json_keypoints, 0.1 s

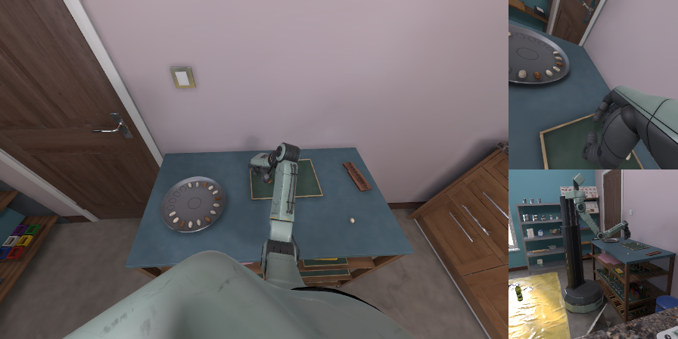R 416 502 886, 0 -2 -100, -12 99 -2, 11, tips 22 35 129, 24 78 131, 8 53 90, -13 48 79. Base. Camera 75 63 1602, 37 53 -76, 82 -58 0
{"arm": {"points": [416.3, 504.2, 1006.4, 418.0, 486.5, 886.7, 414.3, 517.0, 886.1], "thumb": [22.2, 35.4, 128.6], "index": [23.7, 77.7, 130.5], "middle": [8.2, 52.7, 89.7], "ring": [-13.1, 48.4, 79.3]}, "base": [0.0, 0.0, 0.000]}

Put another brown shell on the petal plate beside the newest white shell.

{"arm": {"points": [458.0, 492.3, 1006.3, 460.3, 476.9, 886.3, 456.0, 507.5, 886.2], "thumb": [22.2, 35.2, 128.6], "index": [23.7, 77.8, 130.5], "middle": [7.4, 52.8, 89.7], "ring": [-13.1, 48.3, 79.4]}, "base": [0.1, -0.1, 0.000]}
